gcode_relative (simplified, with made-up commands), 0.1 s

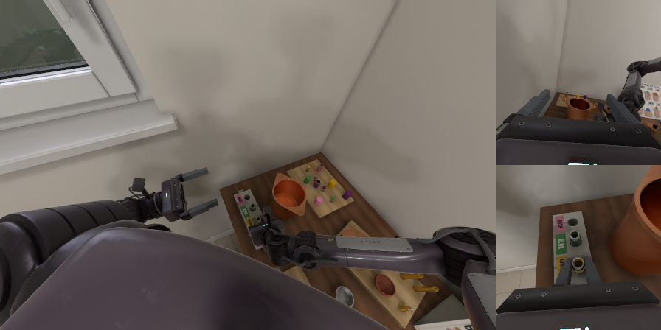R 342 83 41, 49 46 -74, 68 -73 0, 24. L 291 230 285, 73 -69 4, -69 -72 11, 110. Base. Camera 120 31 698, 55 24 -80, 41 -91 0

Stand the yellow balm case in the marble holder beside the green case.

T1 G91 G1 X0.0 Y0.0 Z0.0 A0.0 B0.0 C0.0 S38.1
